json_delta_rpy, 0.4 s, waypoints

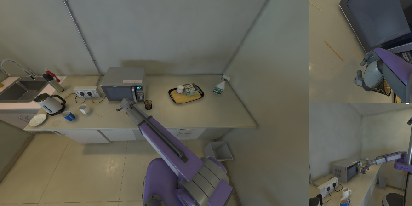R 583 430 63, -4 -25 -97, 94 31 -12, 2, tips 18 32 104, 18 63 105, 6 36 87, -8 31 78, -18 32 70. Base. Camera 31 179 879, 62 5 -78, 8 -100 0

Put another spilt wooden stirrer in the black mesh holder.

{"arm": {"position": {"x": -17.3, "y": 26.6, "z": -22.0}, "rotation": {"roll": 9.6, "pitch": 7.9, "yaw": -4.9}, "thumb": {"thumb_x": -0.1, "thumb_y": -0.1, "thumb_z": 0.0}, "index": {"index_x": -0.1, "index_y": 0.1, "index_z": 0.0}, "middle": {"middle_x": 0.0, "middle_y": 0.0, "middle_z": 0.1}, "ring": {"ring_x": -0.2, "ring_y": -0.8, "ring_z": -0.8}, "little": {"little_x": 0.5, "little_y": 0.1, "little_z": -0.4}}}
